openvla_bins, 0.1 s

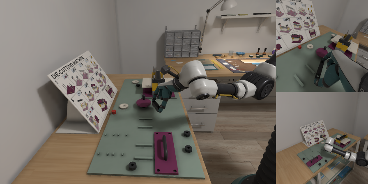R 84 56 727, -37 88 30, -27 -41 87, 43, tips 15 7 124, 15 85 125, 7 43 65, -10 40 58, -21 41 53. Base. Camera 455, -4 -90 -44

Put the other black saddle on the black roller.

125 116 134 127 116 122 74 128 129 128 128 128 128 128 128 128 128 128 128 128 128 128 128 128 128
